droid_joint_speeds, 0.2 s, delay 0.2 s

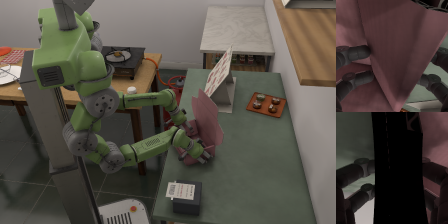R joints -13 -34 52 71 9 -57 -65, 530 -113 21, 65 7 -76, -10 99 0, 5, tips 19 -10 128, 18 11 127, -18 10 129, -18 -10 130. L joints -15 -35 68 60 23 -81 -44, 498 88 27, 40 -10 -91, -10 98 -15, 49, tips 18 32 130, 18 -33 130, -18 -32 130, -18 32 130. Torso joints 774. Base. Camera 81 -1069 1098, 21 77 -61, 96 -29 -4

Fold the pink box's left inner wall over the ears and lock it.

[0.00, 0.00, 0.00, 0.00, 0.00, 0.00, 0.00, 1.00, 0.000, 0.000, 0.000, 0.000, 0.000, 0.000, 0.000, 0.000, 0.000, 0.000, 0.000, 0.000, 0.00, 0.00, 0.00, 0.00, 0.00, 0.00, 0.00, 0.63, 0.000, 0.000, 0.000, 0.000, 0.009, 0.000, 0.000, 0.000, 0.000, 0.000, 0.000, 0.000, 0.000, 0.000, 0.000, 0.00]
